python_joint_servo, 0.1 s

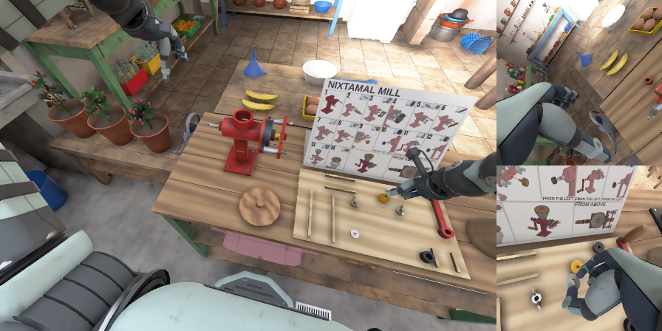R joints 146 51 19 114 45 -5 19, 468 -319 100, -3 50 -86, 59 -69 -43, 10, tips 14 23 91, 15 53 92, 5 38 54, -8 35 49. L joints 149 42 51 84 68 -19 -50, 556 306 346, 0 0 -100, -100 0 0, 81, tips 13 10 103, 18 -89 104, 3 -89 105, -11 -90 102. Torso joints 683. Base. Camera 124 16 606, 56 13 -82, 23 -97 0
right.servo_j([2.543, 0.892, 0.334, 1.993, 0.790, -0.084, 0.340])
right.gripper.move(0.010)
right.move_thumb(0.014, 0.023, 0.091)
right.move_index(0.015, 0.053, 0.092)
right.move_middle(0.005, 0.038, 0.054)
right.move_ring(-0.008, 0.035, 0.049)
left.servo_j([2.602, 0.725, 0.889, 1.458, 1.180, -0.330, -0.872])
left.gripper.move(0.081)
left.move_thumb(0.013, 0.010, 0.103)
left.move_index(0.018, -0.089, 0.104)
left.move_middle(0.003, -0.089, 0.105)
left.move_ring(-0.011, -0.090, 0.102)
torso.move(0.683)
base.move(0.000, 0.000, 0.000)

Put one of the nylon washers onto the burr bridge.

right.servo_j([2.461, 0.882, 0.425, 1.911, 0.703, -0.207, 0.411])
right.gripper.move(0.000)
right.move_thumb(0.015, 0.026, 0.089)
right.move_index(0.016, 0.048, 0.090)
right.move_middle(0.005, 0.037, 0.054)
